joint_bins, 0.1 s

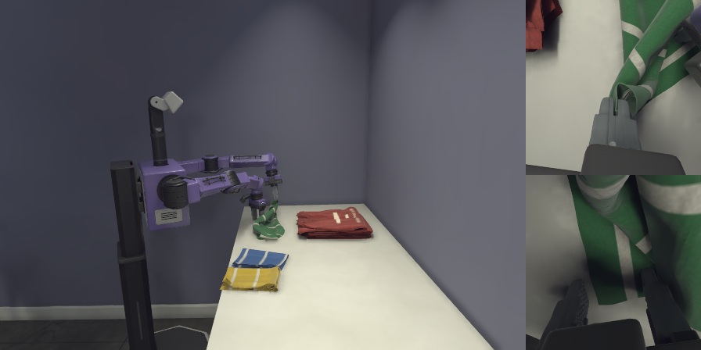R joints 91 -24 56 32 -37 -84 59, 556 135 814, 5 2 -100, 30 -95 0, 53. L joints 91 21 87 45 -43 -98 -72, 675 153 922, 3 -29 -96, -83 53 -19, 2. Torso joints 703. Base. Camera -111 -1563 1456, 37 90 -21, 92 -39 -3

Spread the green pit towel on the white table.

128 130 131 130 125 127 129 113 128 128 128 128 128 128 128 4 128 128 128 128
